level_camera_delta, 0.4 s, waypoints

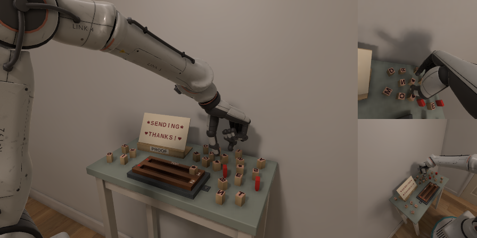R 144 359 711, 1 100 0, 86 -1 51, 22, tips 21 36 176, 22 97 178, 9 61 105, -14 57 94, -30 55 84. Base. Camera 1238, -1 33 94, 100 3 0

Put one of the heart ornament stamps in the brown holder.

R502509501500500500494t500503500i500496500m500500498r500501498l500501499 B500500500
